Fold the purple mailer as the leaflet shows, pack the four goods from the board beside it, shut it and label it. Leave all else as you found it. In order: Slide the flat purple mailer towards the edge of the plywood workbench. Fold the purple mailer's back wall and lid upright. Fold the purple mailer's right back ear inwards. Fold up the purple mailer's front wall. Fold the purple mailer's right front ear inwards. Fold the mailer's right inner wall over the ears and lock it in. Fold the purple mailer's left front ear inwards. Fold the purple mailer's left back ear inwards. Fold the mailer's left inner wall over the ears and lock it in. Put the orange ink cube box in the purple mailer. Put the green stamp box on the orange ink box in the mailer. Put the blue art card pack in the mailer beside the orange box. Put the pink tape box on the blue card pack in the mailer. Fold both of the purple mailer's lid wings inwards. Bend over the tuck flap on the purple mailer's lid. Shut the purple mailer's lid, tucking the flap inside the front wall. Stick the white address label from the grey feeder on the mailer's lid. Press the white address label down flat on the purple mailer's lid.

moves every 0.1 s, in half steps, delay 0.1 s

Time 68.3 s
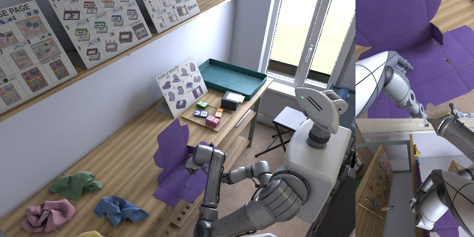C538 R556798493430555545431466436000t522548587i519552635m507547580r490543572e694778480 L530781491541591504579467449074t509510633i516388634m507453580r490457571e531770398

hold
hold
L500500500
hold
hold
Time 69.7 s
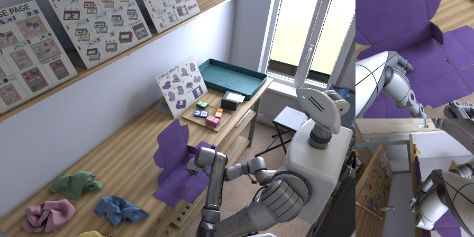C538 R551797499429555543433466434000t522548587i519552635m507547580r490543572e688779491 L530783492537593507581471449073t509510633i516390635m507453580r490457571e533771396

R500468500496498496500
R500464500494498494500 Li501496499
R498462502491498491500 Li501495498
R496462504489500491500
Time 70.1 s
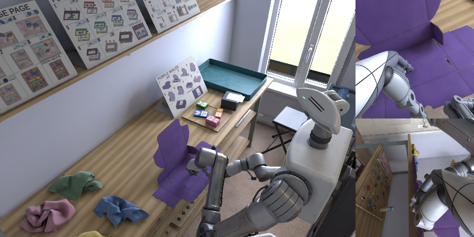C538 R551791499430559541433466434000t522548587i519551634m507547580r490543572e687778496 L530784492536593508582472449072t509510633i516390635m507453580r490457571e533771396

R496474504492500494500i499501500 Li500495498
Li500496499
hold
hold
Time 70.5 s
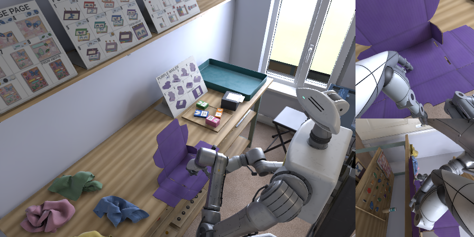C538 R551787499433563538431466436000t522547587i519549634m507547580r490543572e685778499 L530784492536593508582473449073t509510633i517388634m507453580r490457571e533771396

hold
R491486509492498494500
R483472519487496487500i499504501
R477464523481496483500e449490577
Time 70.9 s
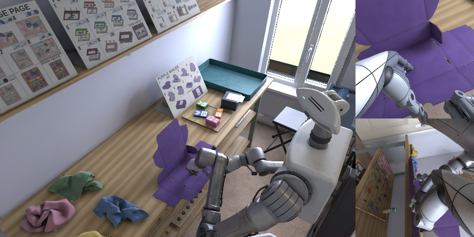C538 R550787499433565537431466436000t522547587i519548633m507547580r490543572e684778501 L530784491536593508582472449075t509510633i517386634m507453580r490457571e533771396

R475462520479496481500e441488574 L500518496493504492500i498502500
R473464518477498481500 L497520490492524495500i498504501
R473468518479498481500 L491522481492544501500i498505502
R479478513485498487500i498506502 L487522479492558503500i498507502
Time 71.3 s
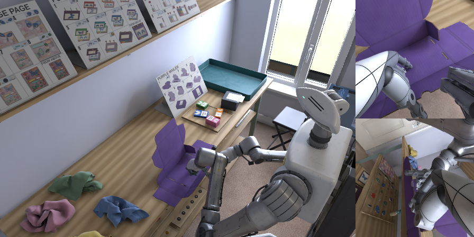C538 R546780503442577525428466439000t522547587i519548633m507547580r490543572e673776515 L529784491535593505579473445077t509510633i517382632m507453580r490457571e532770395

R490488507i498507502 L485522479492562503500i499507502
R498496502498500498500 L483522479492564505500i500508502
R498498500i498508502 L481522481494564506500i502508503
Ri498508502 L481522485496558504500i503509503
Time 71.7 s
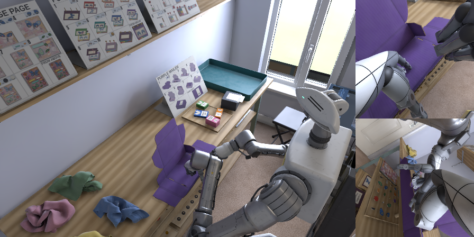C538 R544778505446582520427466441000t522547587i519549633m507547580r490543572e668774522 L525785487522597491548481414076t509510633i513384632m507453580r490457571e520762387

R502498502 L485520487496550502500i504510503
R525502512504500504500i498507502 L493520490494530500500i505511504
R548510527505500508500i499502501 L498518494492514495500t500497501i506514505
R559522546491498509500i500499500 Li506516505
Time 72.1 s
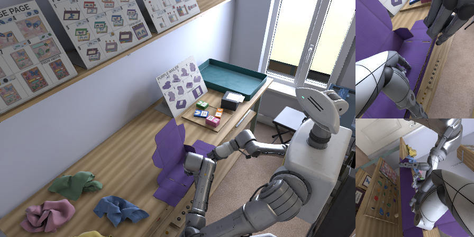C538 R546778507445581521427466441000t522548587i518554635m507547580r490543572e675772522 L521786485514598488524485404077t508512632i512384632m507453580r490457571e516759384

R554530564475496508500 Li507518505
R541530575471496508500 Lt500496501i507517505
R527522576474498506500 Li507516505
R496508566480498501500 Li507516505
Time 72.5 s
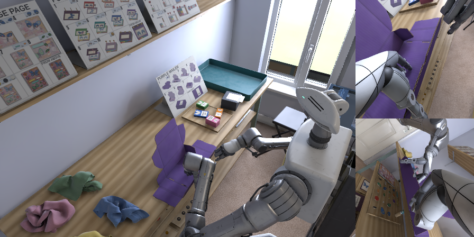C538 R556784519440579508431453445000t523548587i519551634m507547580r490543572e690757536 L521786486515598488524485404075t509511633i514387633m507453580r490457571e516759384

R463496552484496495500 Lt500497501
R438488534485494491500e428468566 Li506515504
R429488515483494489500e419480551 Li506515504
R430490494481494489500
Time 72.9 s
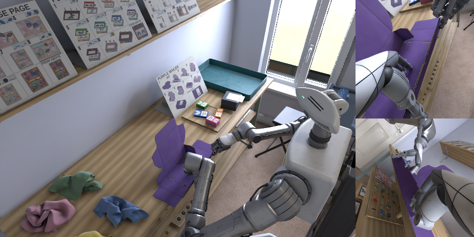C538 R550784528442581498431449449000t523548587i519550634m507547580r490543572e682749548 L521786486515598488524485404074t509511633i516388634m507453580r490457571e516759383

R433492476481494489500
R445496456485494485500i499503501
R456496443489494479500 Lt500496501
R476500436491494477500i499504501
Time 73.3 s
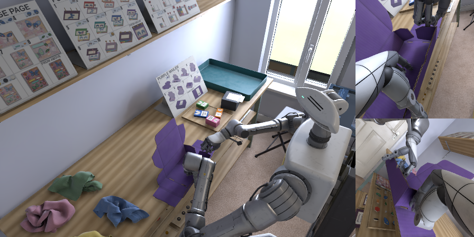C538 R537782524449585485429449452000t522548587i519550634m507547580r490543572e666749553 L521786486515598488524485404074t509511633i517388634m507453580r490457571e516759383

R492500439493496480500
R503502450495496486500
R508502470i499504501
R501498518502502506500i500503501
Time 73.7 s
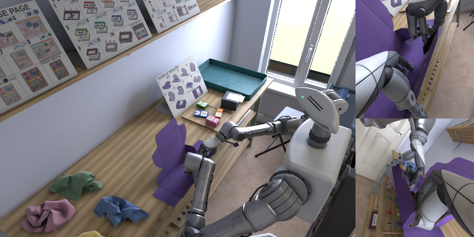C538 R534783512462590479424457452000t522547587i519551634m507547580r490543572e658753550 L521786486515598488524485404073t509510633i518389635m507453580r490457571e516759383

R498494564507506520500i500502501 Li502513503
R521496585512508527500 L500520496490510497500
R549498581518508525500i499500500 L498520494490518499500t501495501
R560492558529502514500i500499500 L497520492490522499500i501512503
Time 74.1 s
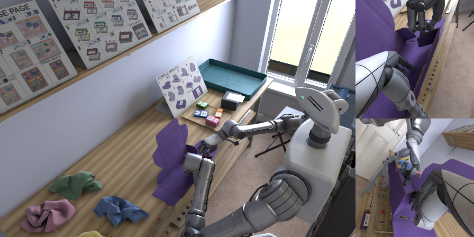C538 R535782521453587483427451452000t522548587i519552635m507547580r490543572e663750553 L521786486514598489522486404073t509511633i519390635m507453580r490457571e516759383

R556482536538496498500 L495520492492522499500
R549476523545492489500 L495522492492520497500i502512502
R547474523547492487500 L495520492492516497500
R549476523547492489500 L497520492490512497500t500499500
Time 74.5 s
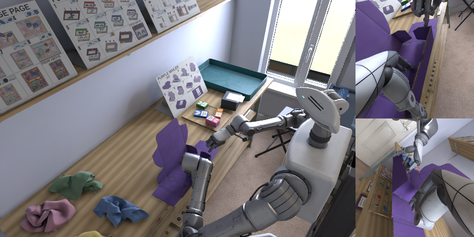C538 R547779532450587504429462440000t523548587i519551634m507547580r490543572e675743555 L520786486510599488510487401069t509507633i517391635m507453580r490457571e513756382

R549478521543492489500e523472512 Li502512503
R531486512529494492500e514482507
L503520492490502497500
Li502512503
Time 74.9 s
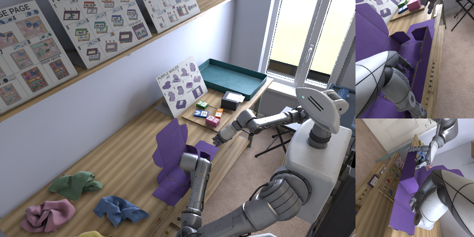C538 R556775537455586526431485429000t523548587i519551634m507547580r490543572e680737557 L519786485509599488506487401068t509506633i517390635m507453580r490457571e512756382

hold
R500498498
hold
L501520492
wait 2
Li501512502
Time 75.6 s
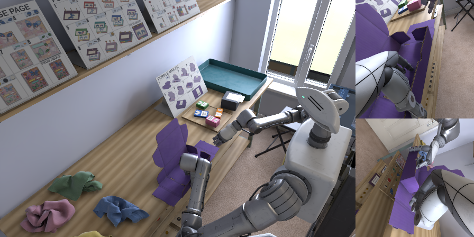C538 R556775537456586526431486429000t523548587i519551634m507547580r490543572e680737558 L519786485510599488506488401068t509506633i517391635m507453580r490457571e513756382

hold
hold
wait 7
R479490517479512489500
R460482533459522477500
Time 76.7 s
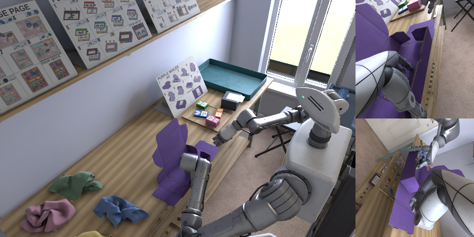C538 R556775537456586526431486429000t523548587i519551634m507547580r490543572e680737558 L519786486510599488506488401068t509506633i517391635m507453580r490457571e513756382

R447476545448526471500
R447474545448526471500
R447474545448526471500
R445476547448526471500
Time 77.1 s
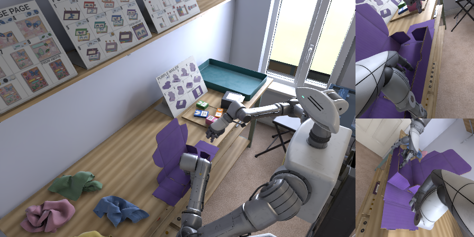C538 R548772544475597502418480447000t523548587i519551634m507547580r490543572e667730564 L519786486510599488506488401068t509506633i517391635m507453580r490457571e513756382

R439480550448526473500
R429482552446526474500
R412488557445528476500
R396492561447528479500
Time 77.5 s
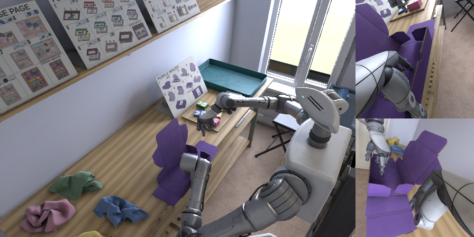C538 R536768553491594468406482471000t523548587i519551634m507547580r490543572e650728567 L519786486510599488506488401068t509506633i517391635m507453580r490457571e513756382

R388498553451528481500
R388500533455524483500
R404502490473516488500
R425502453490508495500
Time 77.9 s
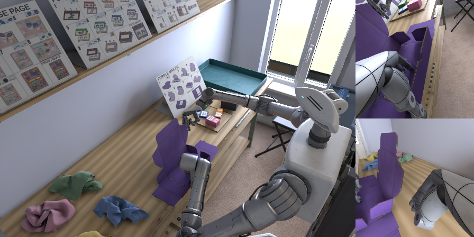C538 R515766562495577437401489494000t523548587i519551634m507547580r490543572e622727563 L519786486510599488506488401068t509506633i517391635m507453580r490457571e513756381

R466496440500504498500
R498486444
R525480455
R536478464
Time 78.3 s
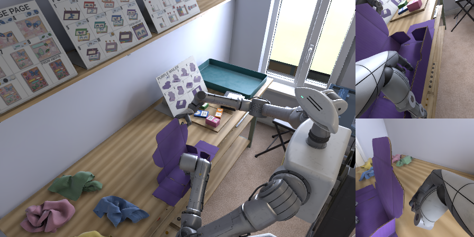C538 R506764551495574433400492498000t523548587i519551634m507547580r490543572e618729561 L519786485510599489506488401068t509506633i517390635m507453580r490457571e513756381

R536482472
R527490478 Li501512503
R519494487
R512498497
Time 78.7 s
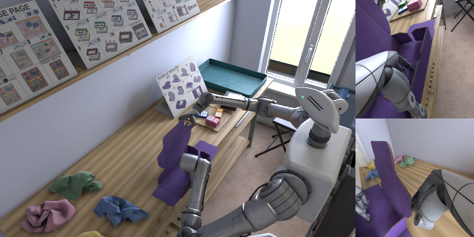C538 R512761546495574433400492499000t523548587i519551634m507547580r490543572e626730563 L519786485510599488506488401068t509506633i517390635m507453580r490457571e513756381

R509500519
R509502541e498490504
R524504556504498502500e507486508
R543506553514494505500 Li500512503
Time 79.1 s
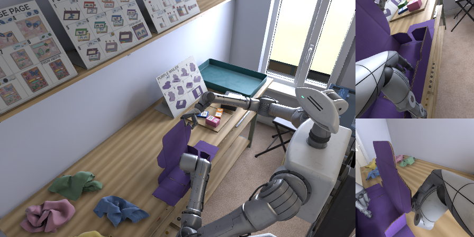C538 R515761551495574433400491498000t523548587i519551634m507547580r490543572e628728564 L519786485510599489506488401068t509506633i517390635m507453580r490457571e513756381

R567510520529484510500
R583512483545476517500
R591514462553472519500
R589516454555470520500 Li501511502
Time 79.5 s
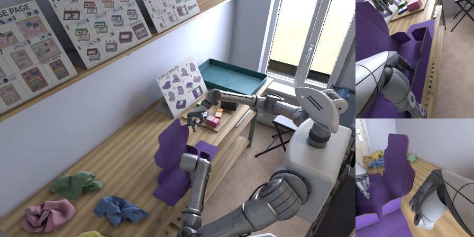C538 R527764555495585448402486487000t523548587i519551634m507547580r490543572e639728566 L519786485510599488506488401068t509506633i516391635m507453580r490457571e513756381

R581518455553470521500 Li501511502
R571522456553470523500 Li501510502
R561524458550470525500 Li501511502
R555526457550470525500 Li501512503
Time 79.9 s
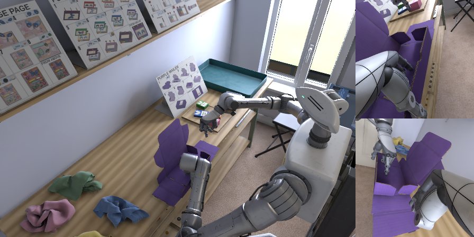C538 R545768547485598487412481457000t523548587i519551634m507547580r490543572e663727567 L519786485510599488506488401068t509506633i516390635m507453580r490457571e513756381

R551528459548470527500
R549530459550470529500
R549530459550470529500
R544528463546472527500 Li502512502
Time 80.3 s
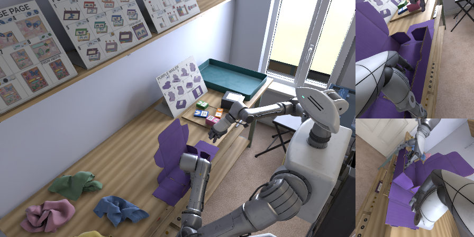C538 R554773541468594513425483436000t523548587i519551634m507547580r490543572e673730563 L519786485510599488506488401068t509506633i516391635m507453580r490457571e513756381

R528518476529482516500
R511508491512494507500
hold
hold
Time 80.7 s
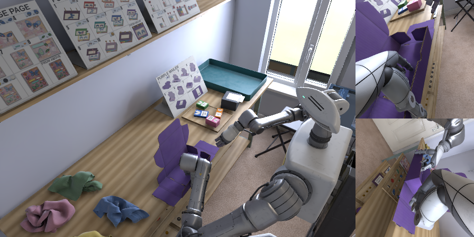C538 R559777537454584528436490424000t523548587i519551634m507547580r490543572e682734558 L519786485510599488506488401068t509506633i516390635m507453580r490457571e513756381

Li501512503
hold
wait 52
Rt500500504i499505501
Rt497496524i497522505
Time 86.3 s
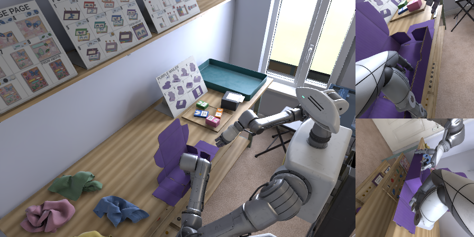C538 R559777537454584528436489424000t522548588i519552635m507547580r490543572e683734558 L519786485510599489506488401068t509506633i516391635m507453580r490457571e513756381

Rt492476543i497543503
Rt488451540i499548499
Rt490449520i501538495
Rt495470504
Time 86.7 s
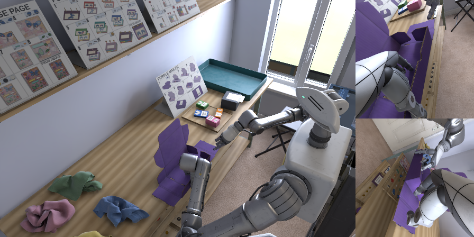C538 R559777537454584528436489424054t511504635i517601637m507547580r490543572e683734558 L519786485510599489506488401068t509506633i516391635m507453580r490457571e513756381

Rt498488499i500511497
Rt499495499
hold
hold
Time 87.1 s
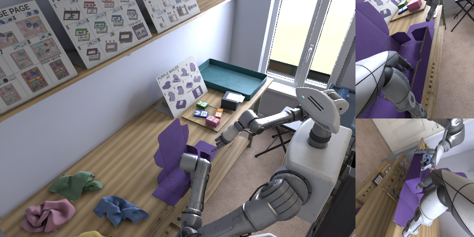C538 R559777537454584528436489424071t509491633i517610635m507547580r490543572e683734558 L519786485510599489506488401068t509506633i516391635m507453580r490457571e513756381

hold
R502504500502498500500t500501500i500501500
R521528509512492507500t501504500i500497500
R545556521523486512500t501507500i499493500
R556572528529484516500t501509500i499491500 Li500512502
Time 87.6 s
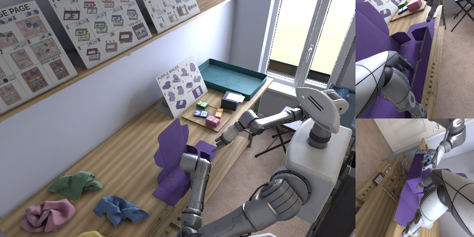C538 R562780539450581530439492422068t509493633i517607635m507547580r490543572e688733557 L519786485510599489506488401068t509506633i517391635m507453580r490457571e513756381

R548572529529484516500t502510500i500491500
R514556531519490511500t501510500i500490500
R478534533t501510500i500490500 Li501512503
R462502530500500500500t502510501i500489500
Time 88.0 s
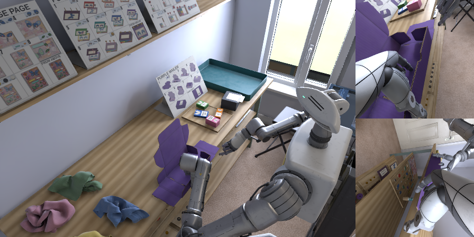C538 R569792544441571537446499416051t511504633i516596635m507547580r490543572e694732554 L519786485510599488506488401068t509506633i516390634m507453580r490457571e513756381

R465474522496500498500t502511501i500490500
R478444507490500497500t501509500i500495500
R484426497486500497500t501502500i500495500
R483424491480498497500t500501500 Li502512503
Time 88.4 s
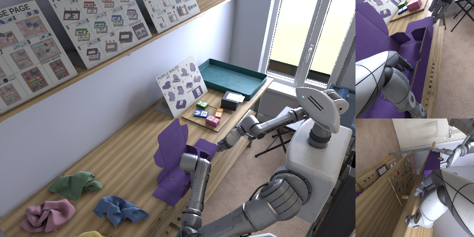C538 R562787549441573534446496416032t513518634i517585635m507547580r490543572e687725561 L519786486510599488506488401068t509506633i515390635m507453580r490457571e513756381

R479432485476498496500
R477446482468498494500t500502500e466432536 Li503512503
R479460483464496494500i499497500
R477470484460496495500t501508499i500493499m500500497r500501498
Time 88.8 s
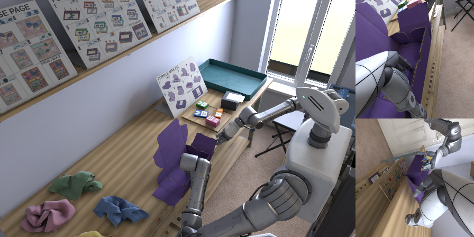C538 R559776546442579522447485416030t513518634i517580635m507547580r490543572e683715566 L519786485509599488506488401068t509506633i515390635m507453580r490457571e513756381

R475474484460494495500t500501500i499502500m500500499r500501500 Li503512503
R473478480460492497500i499506500m500500501
R471480476460490497500i499508500r500500501
R472484474460490497500i499505500
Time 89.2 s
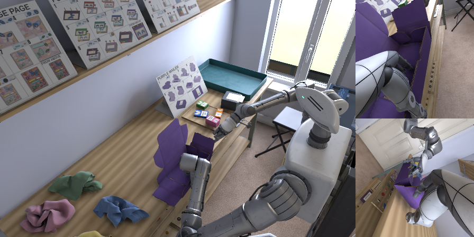C538 R555771542444583499450465421026t514521634i517579635m507547579r490544571e676709570 L519786486509599488506488401068t509506633i516390635m507453580r490457571e513756382

R470484472462488498500
R468488472462486498500e453562489
R464492470464486498500e445558488 Li503512503
R458496463464484498500e435560486
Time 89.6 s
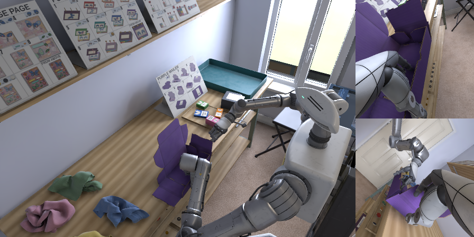C538 R548768536447579469456443430029t514520634i516583635m507547580r490544572e666725567 L519786485509599488506488401068t509506633i516390635m507453580r490457571e513756381

R453500457466484498500e427560483
R451508457470482494500i500501501e419552483
R454516461479482491500e419536485
R468522472495486484500i500501501
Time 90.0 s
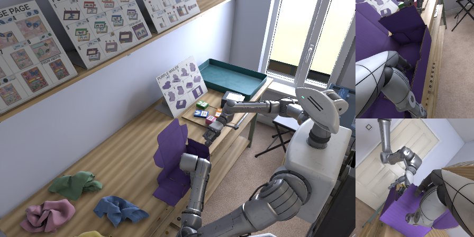C538 R539768527454571446462429440029t513520634i516582636m507547580r490544572e651735564 L519786485509599488506488401068t509506633i516390635m507453580r490457571e513756381

R481522485514490477500i499501500
R492520494526494476500
R498518498531498478500
R500518498533500478500i500497500
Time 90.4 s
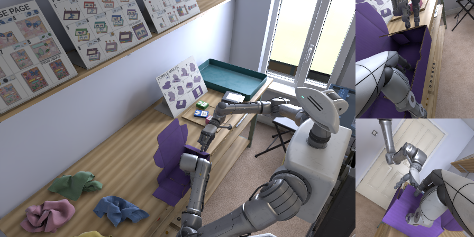C538 R536773524469581450457441432031t513520634i515586636m507547580r490544572e644728567 L519786485509599488506488401068t509506633i516390635m507453580r490457571e513756381

R500516498535502478500i501495499
R498516496533502480500i501492499e471440520
R496516494529500482500i501491499
R498512498519500487500i501490500
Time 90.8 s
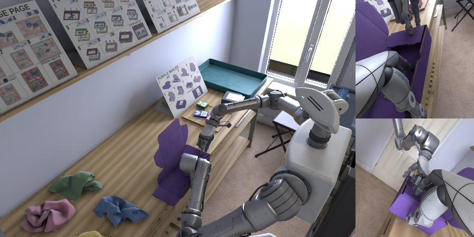C538 R537776524479592467451461422031t513520634i515587635m507547580r490544572e640719570 L519786485509599488506488401068t509506633i516390635m507453580r490457571e513756381

R500508498510500495500i501491500
Ri501491500
hold
hold
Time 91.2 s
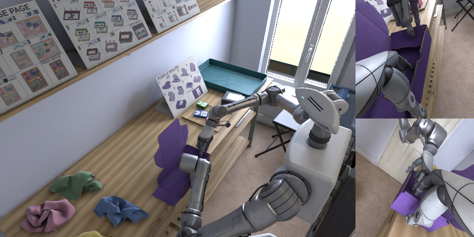C538 R536777524484596475449470419029t513520634i516584635m507547580r490544572e638715571 L519786485510599488506488401069t509506633i517390635m507453580r490457571e513756382

Ri501491499
Ri502491499
hold
hold
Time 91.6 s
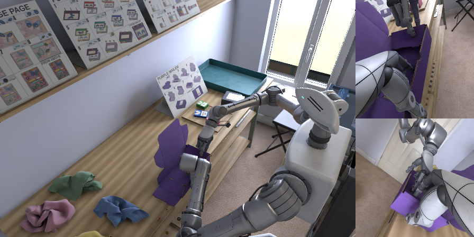C538 R536777524484596475449470419029t513520634i516582635m507547580r490544572e638715571 L519786485510599488506488401069t509506633i517390635m507453580r490457571e513756382

hold
Ri501492500
hold
hold
hold
Ri501491499
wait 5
R502498506494498504500 Li502513503
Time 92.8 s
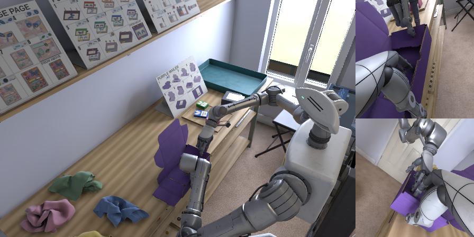C538 R536777524484596475449470419028t513520634i516581635m507547580r490544572e638715571 L519786485510599488506488401069t509506633i517390635m507453580r490457571e513756382

R501490512488496507500
R503484514481498511500
R505482512479498513500
R504492504485500509500i500496500
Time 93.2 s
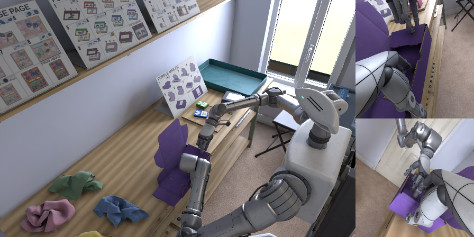C538 R536775526480593468452462421027t513520634i517578635m507547580r490544572e640718571 L519786485510599488506488401068t509506633i517390635m507453580r490457571e513756381

R498504496496500502500i499499500
R495510492506500494500i499502500
R496512494515500491500i499503500
R496514496521500487500i499502500e477466509
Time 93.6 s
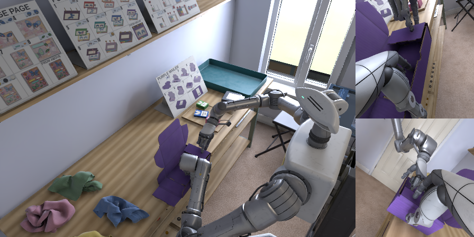C538 R537774526478591464453458423026t513520634i517577635m507547580r490544572e641720570 L519786485510599488506488401069t509506633i516390635m507453580r490457571e513756381

R498514498525500486500
R496514496527500484500
R496514494527500484500
R495512492525500484500
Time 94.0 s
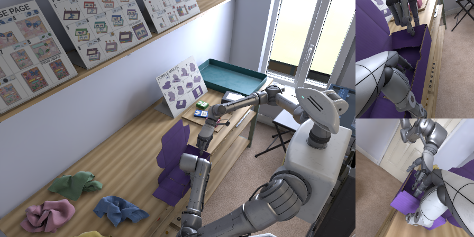C538 R536777526487597478450475417028t513520634i516582635m507547580r490544572e636713572 L519786485510599488506488401069t509506633i516390635m507453580r490457571e513756381

R495514492525500486500
R496510494517500491500
hold
hold
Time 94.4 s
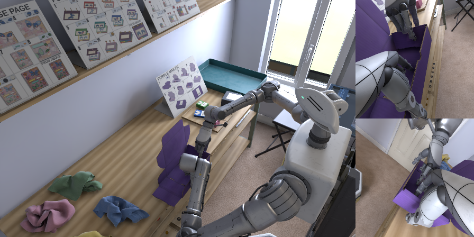C538 R536779525496600494448493415028t513520634i516582635m507547580r490544572e630708572 L519786485510599489506488401069t509506633i517390635m507453580r490457571e513756381

Ri501497500
hold
hold
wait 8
R497510492510500493500t500503500i500499500
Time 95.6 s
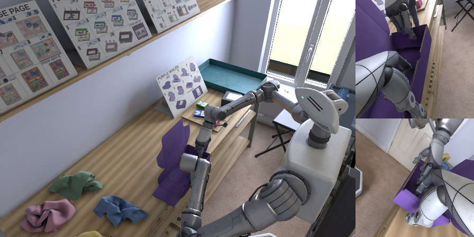C538 R536779525496600494448493415028t513520634i516582635m507547580r490544572e630708572 L519786485510599488506488401069t509506633i516390635m507453580r490457571e513756381

R493518488521500487500t501505500i500499500
R491520483525500486500t501505500i500500501e445486488
R493522486525500486500t501505500i501500500
R495524488521500485500t501504500i500499500 Li502513503
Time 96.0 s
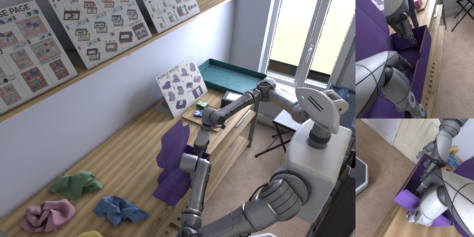C538 R534781523504600507448508415024t514524634i516583636m507546576r490544572e624706571 L519786485510599488506488401069t509506633i516389635m507453580r490457571e513756381

R497520492519500487500t501504500
R500512500510504493500t501504500
R504506504504508498500t501504500
R506502506t501504500
